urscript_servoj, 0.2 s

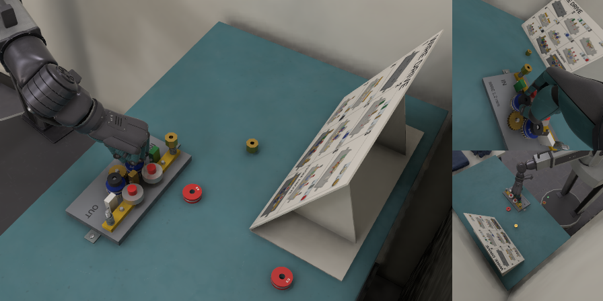R joints 13 81 84 35 -63 -67, 660 -31 60, -1 1 -100, 72 69 0, 4, tips 13 29 122, 16 65 123, 7 32 77, -8 28 69, -16 30 60. Torso joints 703. Base. Camera 1230 -418 890, -41 48 -77, 75 66 1
servoj([0.2195, 1.4052, 0.084, 0.6030, -1.1036, -1.1758])
rq_move(243)
set_thumb([0.013, 0.029, 0.122])
set_index([0.016, 0.065, 0.123])
set_middle([0.007, 0.032, 0.077])
set_ring([-0.008, 0.028, 0.069])
set_little([-0.016, 0.030, 0.060])
set_torso([0.703])
set_base([0.000, 0.000, 0.0000])

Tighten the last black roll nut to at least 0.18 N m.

servoj([0.1529, 1.3934, 0.042, 0.3579, -0.8299, -0.6052])
rq_move(255)
set_thumb([0.018, 0.050, 0.115])
set_index([0.018, 0.049, 0.119])
set_middle([0.007, 0.031, 0.073])
set_ring([-0.008, 0.028, 0.065])
set_little([-0.016, 0.030, 0.058])
set_base([0.000, 0.000, -0.0003])
